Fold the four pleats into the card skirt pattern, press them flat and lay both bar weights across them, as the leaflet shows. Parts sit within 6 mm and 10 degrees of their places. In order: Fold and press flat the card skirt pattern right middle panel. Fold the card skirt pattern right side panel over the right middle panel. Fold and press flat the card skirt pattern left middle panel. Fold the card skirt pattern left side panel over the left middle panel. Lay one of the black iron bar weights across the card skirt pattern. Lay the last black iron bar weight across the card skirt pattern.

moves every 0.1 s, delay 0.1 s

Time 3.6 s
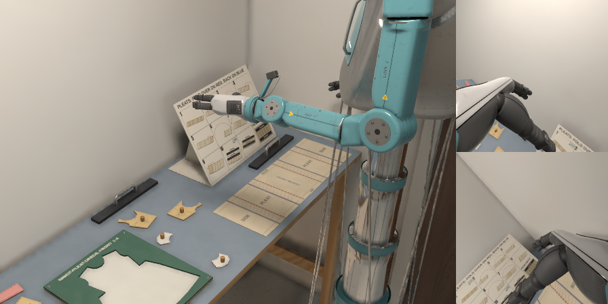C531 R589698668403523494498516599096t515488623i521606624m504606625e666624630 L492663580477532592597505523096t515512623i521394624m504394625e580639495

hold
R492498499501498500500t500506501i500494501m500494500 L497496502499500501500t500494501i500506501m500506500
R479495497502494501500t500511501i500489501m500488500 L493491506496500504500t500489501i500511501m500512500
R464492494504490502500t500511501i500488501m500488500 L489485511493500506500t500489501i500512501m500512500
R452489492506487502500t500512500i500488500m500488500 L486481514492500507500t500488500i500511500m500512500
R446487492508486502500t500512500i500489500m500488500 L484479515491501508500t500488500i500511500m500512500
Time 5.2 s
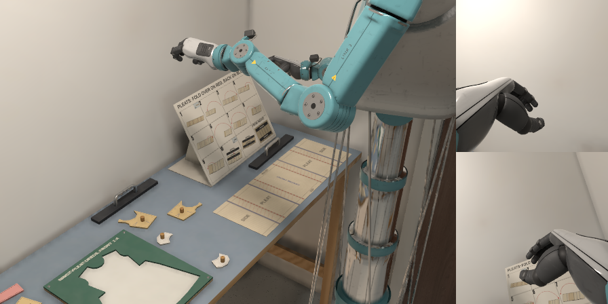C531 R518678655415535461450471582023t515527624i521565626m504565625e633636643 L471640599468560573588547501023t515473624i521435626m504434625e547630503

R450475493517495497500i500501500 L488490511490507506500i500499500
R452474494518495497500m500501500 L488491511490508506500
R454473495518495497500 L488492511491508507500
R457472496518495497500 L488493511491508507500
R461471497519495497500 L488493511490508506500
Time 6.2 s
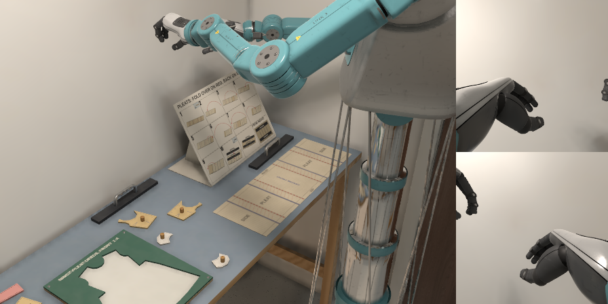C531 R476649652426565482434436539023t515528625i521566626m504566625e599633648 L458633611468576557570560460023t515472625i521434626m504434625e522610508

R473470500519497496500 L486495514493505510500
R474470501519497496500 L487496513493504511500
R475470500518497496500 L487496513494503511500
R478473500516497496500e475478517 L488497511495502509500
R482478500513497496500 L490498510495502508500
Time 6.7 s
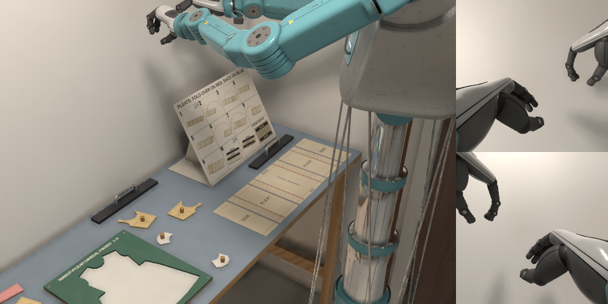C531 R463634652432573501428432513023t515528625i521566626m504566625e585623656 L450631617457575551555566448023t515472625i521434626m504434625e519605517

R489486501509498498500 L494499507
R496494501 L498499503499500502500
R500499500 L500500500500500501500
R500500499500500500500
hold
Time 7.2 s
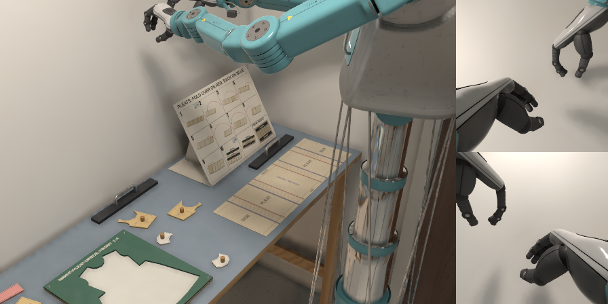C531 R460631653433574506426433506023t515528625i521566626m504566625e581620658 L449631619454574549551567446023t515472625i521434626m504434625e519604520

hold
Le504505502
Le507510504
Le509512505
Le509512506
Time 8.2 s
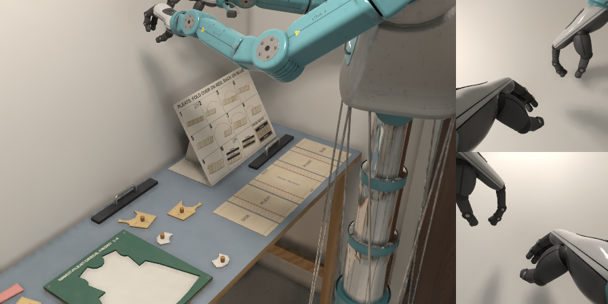C531 R460631653433574506426433506023t515528625i521566626m504566625e581619658 L449631619454574549551567446023t515472625i521434626m504434625e526612525

R500500500
hold
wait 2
B494501496
B483503488
B470506480
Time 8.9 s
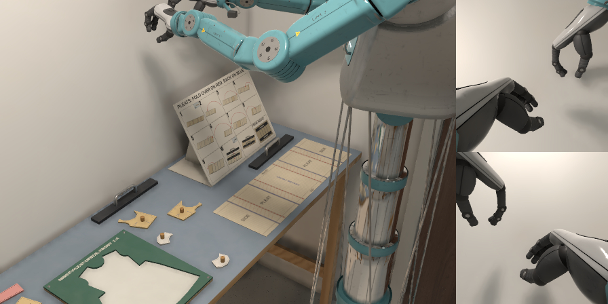C531 R462632654434574507426433508023t515528625i521566626m504566625e585619657 L451632620455575550550567445023t515472625i521434626m504434625e528612524

B459509473
B451511467
B444513462
B440514459
B438515457
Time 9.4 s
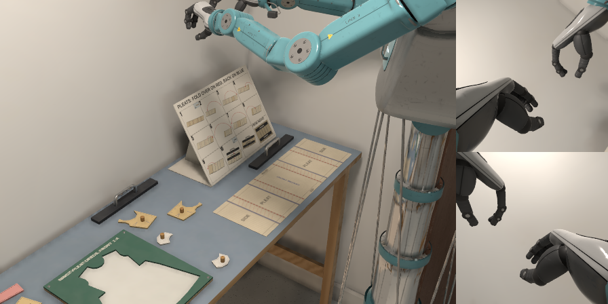C531 R500631656435574516428433517023t515528625i521566626m504566625e621619644 L484631624462574555543567439023t515472625i521434626m504434625e547612520

B439515458
B442514460
B448512464
B456510469
B465507476
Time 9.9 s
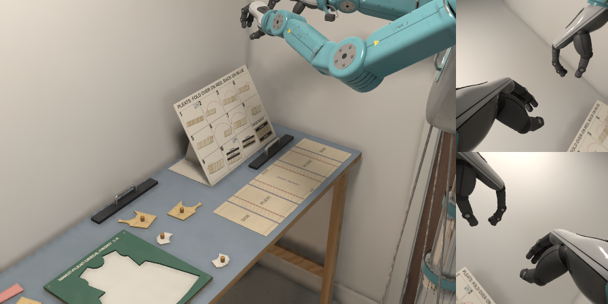C531 R541630653437574525431433527023t515528625i521566626m504566625e658619624 L520630624470574560533567434023t515472625i521434626m504434625e567612512

B476505483
B488502491
hold
hold
hold
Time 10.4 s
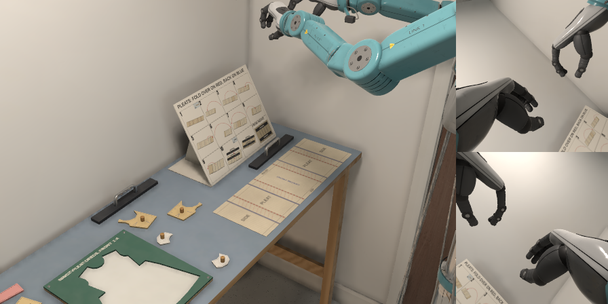C531 R549631653438574527432433529023t515528625i521566626m504566625e666619619 L528631624472574561531567433023t515472625i521434626m504434625e572612510

hold
hold
B500500500
R499503501 L499503501
R499509502e499510497 L498509501e502509501
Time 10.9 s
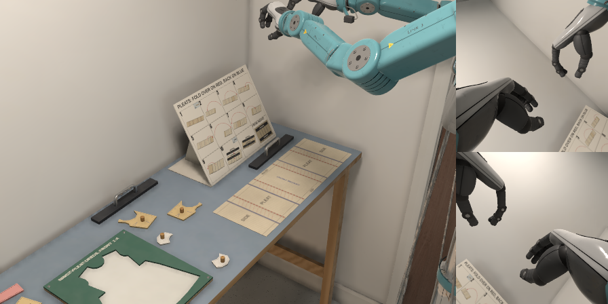C531 R549631653438574527432433529023t515528625i521566626m504566625e666619619 L527631624472574561531567433023t515472625i521434626m504434625e571612510

R500514500e499518496 L500514501e502517501
R501518499e499523497 L502518499e501522500
R500520499e498523497 L501520500e502523501
R500526500e499525495 L500526500e503524501
R499527501e499525495 L499527501e503523501
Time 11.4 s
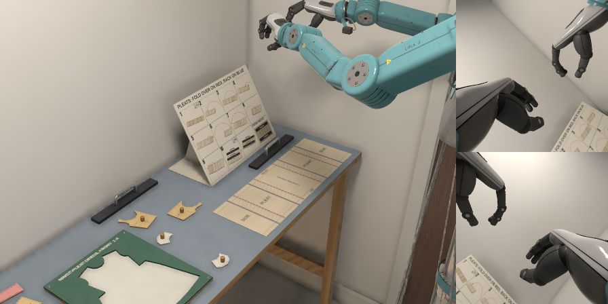C531 R549641652438574527432433529023t515528625i521566626m504566625e665631617 L528642624472574561531567433023t515472625i521434626m504434625e573623511

R500525501e499523497 L499524500e501523501
R500522500e499523498 L500522500e501522500
R500521499e499523498 L501521500e501522500
R500522499e499523498 L500522500e501523500
R500522500e500523499 L500523500e501523500
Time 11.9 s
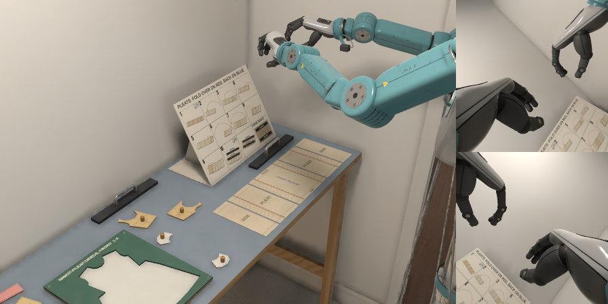C531 R549654652438574527432433529023t515528625i521566626m504566625e665643615 L527654624472574561531567433023t515472625i521434626m504434625e573635511

R500521501e500522499 L500522500e500523500
R500521500e499522499 L500521500e500522500
R500520500e499522499 L500520500e500522500
R500521500e499522499 L500521500e501523500
R500522500e499523499 L500522500e501523500
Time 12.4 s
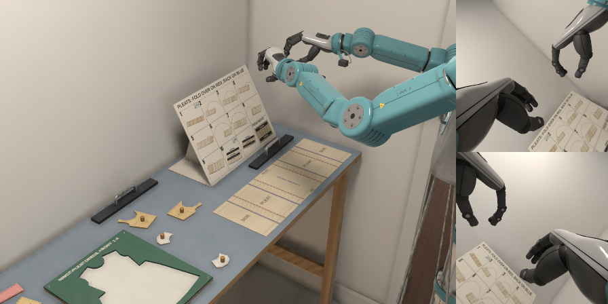C531 R549665653439574527432433529023t515528625i521566626m504566625e664655615 L527665624472574561531567433023t515472625i521434626m504434625e573647511

R500522500e499523499 L500522500e501523500
R500521500e499523499 L500521500e500523500
R500520500e499523499 L500520500e500523500
R500521500e499523499 L500521500e500523500
R500521500e499523499 L500520500e500523500
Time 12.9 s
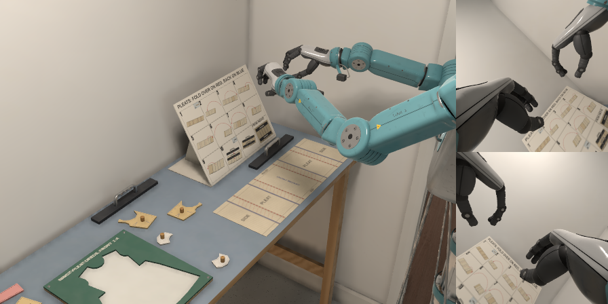C531 R549676653439574527432433529023t515528625i521566626m504566625e664667614 L528677624472574561531567433023t515472625i521434626m504434625e574659511

R500522500e499523499 L500521500e501523501
R500521500e499523499 L500521500e501523501
R500518500e499522499 L500519500e500523500
R500514500e499522500 L500514500e499522500
R500510500e499517500 L500509500e500517500
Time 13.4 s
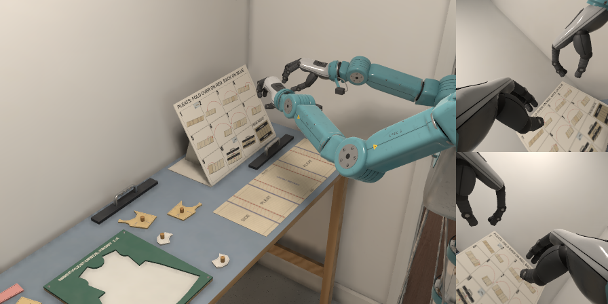C531 R549686653438574527432433529023t515528625i521566626m504566625e664679614 L528686624472574561531567433023t515472625i521434626m504434625e574671511

Re499508500 L500505500e500509500
Le501502501
hold
L500501500
hold
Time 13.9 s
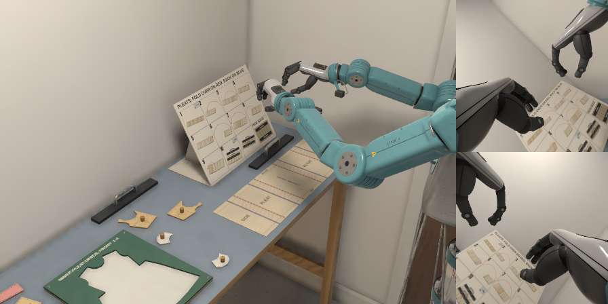C531 R549687653438574527432433529023t515528625i521566626m504566625e664681614 L527687624472574561531567433023t515472625i521434626m504434625e574673511

hold
R500503500 L500503500
R500507500e499507498 L500507500e501507500
R500512500e499514498 L500512500e501514500
R500518500e499520499 L500518500e500521500
R500521500e499523499 L500521500e500523500
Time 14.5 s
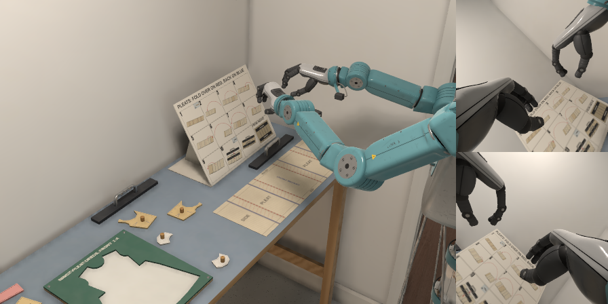C531 R549691653439574527432433529023t515528625i521566626m504566625e663686613 L527691624472574561531567433023t515472625i521434626m504434625e574678511

R500526500e499524498 L500526500e501525501
R500526500e499524498 L500527500e501524501
R500524500e499523499 L500524500e500524501
R499521500e499523500 L499521500e500524500
R499522500e499523500 L499521500e499524501
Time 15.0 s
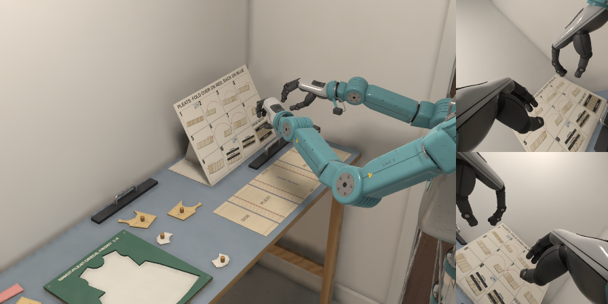C531 R549704653438574527432433529023t515528625i521566626m504566625e663699613 L527704624472574561531567433023t515472625i521434626m504434625e574691512

R500522500e499523500 L500522500e500524500
R500521500e500523500 L500521500e500524500
R500519500e499523501 L500520500e499524500
R500521500e499524500 L500521500e499525500
R500521500e499524500 L500521500e499525500
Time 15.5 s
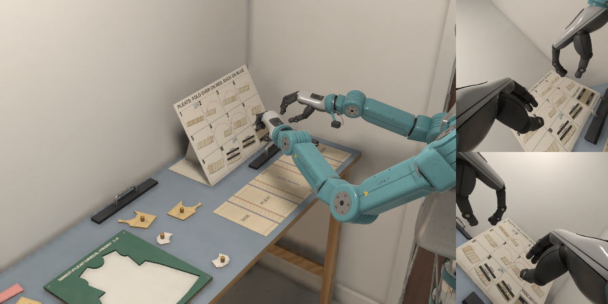C531 R549715653438574527432433529023t515528625i521566626m504566625e663711613 L527715624472574561531567433023t515472625i521434626m504434625e574704512

R500522500e499524500 L500522500e500525501
R500521500e499523501 L500520500e499525501
R500521500e499524501 L500521500e499525501
R500521500e499524501 L500521500e499525501
R500522500e499524500 L500522500e499525501
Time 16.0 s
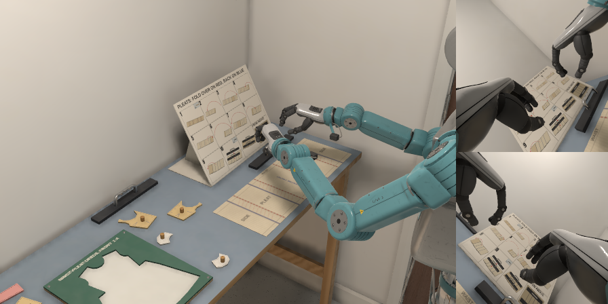C531 R549726653439574527432433529023t515528625i521566626m504566625e662724613 L527727624472574561531567433023t515472625i521434626m504434625e574717512

R500522500e499524500 L500522500e499525501
R500520500e499524501 L500520500e499525501
R500520500e499524501 L500520500e499525501
R500520500e499524501 L500520500e499525501
R500520500e499524500 L500520500e500525501
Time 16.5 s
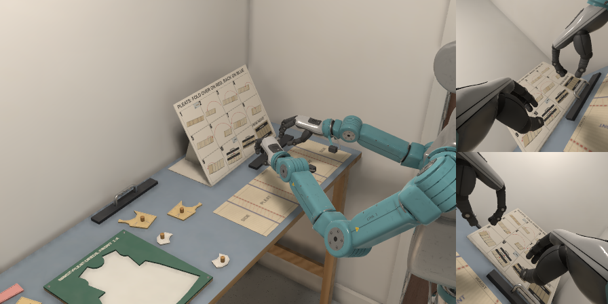C531 R549737653438574527432433529023t515528625i521566626m504566625e662736613 L527738624472574561531567433023t515472625i521434626m504434625e573731512

R500517500e498524500 L500517500e499525501
R500513500e498523502 L500513500e498525502
R500508500e498516502 L500508500e499517501
L500502500
R501499500
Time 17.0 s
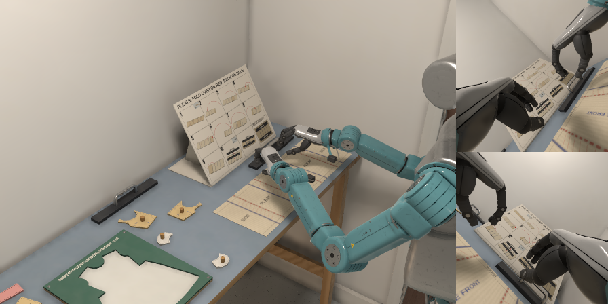C531 R549744653438574527432433529023t515528625i521566626m504566625e661746614 L527744624472574561531567433023t515472625i521434626m504434625e573740512

hold
R500502500
hold
R498501501 L499501501
R491502506e494495507 L492503507
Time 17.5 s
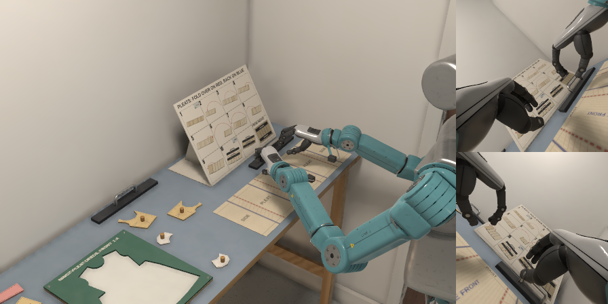C531 R549744653438574527432433529023t515528625i521566626m504566625e661745614 L527744624472574561531567433023t515472625i521434626m504434625e573740512

R482505513e487489514 L482506514
R471512523e476483516 L472512523
R466518527499501500500e468480513 L467517527500501500500
R472521520 L473521521
R484522512 L482522510
